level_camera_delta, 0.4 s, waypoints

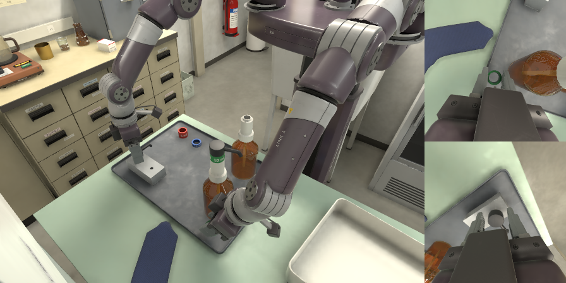R -250 563 583, 0 100 0, -45 0 89, 52. L -22 569 343, -47 84 27, 49 -1 87, 32. Base. Camera 633, -2 67 74, 100 3 0

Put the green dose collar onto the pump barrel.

R500500500500500500500 L501352502500492501497 B500500500
